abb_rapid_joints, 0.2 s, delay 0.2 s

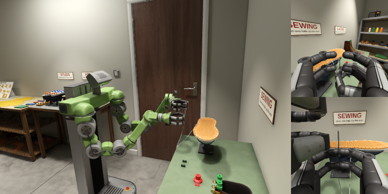R joints -36 9 60 70 -21 -66 132, 673 71 1002, 100 8 0, 8 -100 0, 0, tips 18 -7 130, 18 5 131, -18 7 130, -18 -5 130. L joints 13 21 60 66 96 -91 87, 655 94 1075, 61 -79 0, -79 -61 0, 12, tips 18 14 131, 18 -14 131, -18 -14 130, -18 14 130. Torso joints 402. Base. Camera 890 -1037 1444, -40 89 -24, 92 40 -5
T_ROB_R: MoveAbsJ [-36.0,8.8,60.3,70.4,-20.7,-66.0,131.8], vmax, fine, tool0;
T_ROB_R: g_MoveTo 0.0;
T_ROB_R: Set_thumb [18.4,-7.1,130.5];
T_ROB_R: Set_index [18.4,5.3,131.0];
T_ROB_R: Set_middle [-18.4,6.6,130.1];
T_ROB_R: Set_ring [-18.4,-5.4,130.5];
T_ROB_L: MoveAbsJ [12.6,21.3,59.8,66.1,95.6,-91.4,86.8], vmax, fine, tool0;
T_ROB_L: g_MoveTo 11.8;
T_ROB_L: Set_thumb [18.3,13.7,130.6];
T_ROB_L: Set_index [18.4,-14.0,130.5];
T_ROB_L: Set_middle [-18.4,-14.3,130.3];
T_ROB_L: Set_ring [-18.4,14.4,130.3];
Set_torso [401.8];
Set_base [0.0,0.0,0.0];

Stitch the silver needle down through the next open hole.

T_ROB_R: MoveAbsJ [-35.7,9.0,60.2,70.2,-20.5,-65.8,131.6], vmax, fine, tool0;
T_ROB_R: g_MoveTo 0.3;
T_ROB_R: Set_thumb [18.4,-4.4,128.8];
T_ROB_R: Set_index [18.4,0.5,128.3];
T_ROB_R: Set_middle [-18.4,2.1,127.6];
T_ROB_R: Set_ring [-18.4,-0.4,127.8];
T_ROB_L: MoveAbsJ [12.4,21.3,59.8,66.0,95.4,-91.4,86.8], vmax, fine, tool0;
T_ROB_L: Set_thumb [18.3,13.9,130.8];
T_ROB_L: Set_index [18.4,-13.9,130.6];
T_ROB_L: Set_middle [-18.4,-14.2,130.4];
T_ROB_L: Set_ring [-18.4,14.3,130.4];
